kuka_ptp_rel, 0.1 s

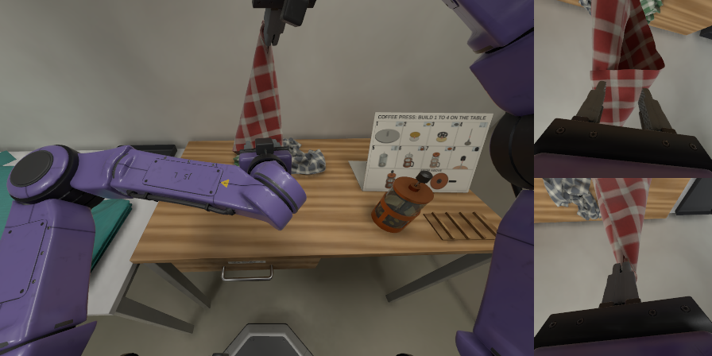R joints 142 9 84 56 -41 -102 67, 566 -8 1357, 66 17 -73, -25 97 0, 2. L joints 109 22 95 123 -90 -137 147, 489 14 1152, 96 10 -27, -10 99 -1, 52. Torso joints 685. Base. Head 0 45. Camera 132 0 1404, 71 0 -71, 0 -100 0

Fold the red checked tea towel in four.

R: PTP_REL {A1 -0.68, A2 -0.46, A3 0.65, A4 -0.63, A5 -0.37, A6 0.91, A7 -1.86}
R: GRIP(1.4)
L: PTP_REL {A1 3.76, A2 -2.02, A3 -2.95, A4 -2.20, A5 4.27, A6 -0.50, A7 3.78}
